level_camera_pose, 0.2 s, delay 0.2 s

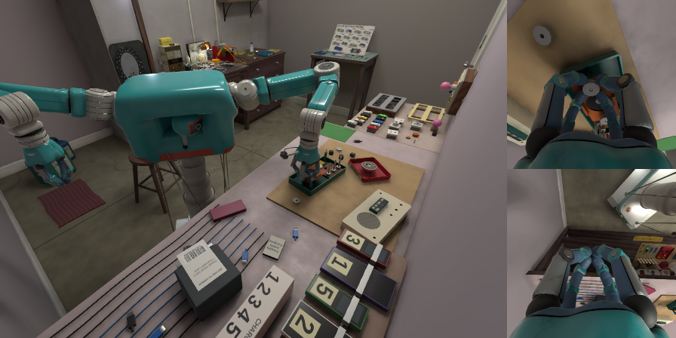R -561 421 520, 1 100 0, 99 -1 16, 5, tips 0 -9 124, 9 0 124, 0 9 123, -9 0 123. L 171 536 667, -1 100 0, -89 0 45, 22, tips 0 17 122, 18 0 122, 0 -19 122, -17 0 122. Base. Camera 598, -1 60 80, 100 2 0
R360605380501600500599499516005t500500500i500500500m500500500r500500500 L543634417499600500411500545022t500500500i500500500m500500500r500500500 B500500500

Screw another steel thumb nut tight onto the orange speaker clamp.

R360605380501600500599499516004m500500499 L543631417499600500407499537028t500503500i504500500m500498500r496500500
